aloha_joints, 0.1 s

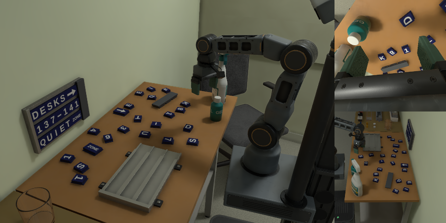R joints 19 -16 115 0 81 15, 330 -94 201, 0 0 -100, 56 83 0, 94. Torso joints 467. Base. Camera 160 973 690, 26 -83 -49, -95 -30 0
[0.340, -0.286, 2.006, 0.004, 1.422, 0.257, 1.00, 0.467, 0.000, 0.000, 0.000]

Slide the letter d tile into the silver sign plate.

[0.340, -0.289, 2.008, 0.004, 1.422, 0.256, 1.00, 0.467, 0.042, 0.000, 0.013]
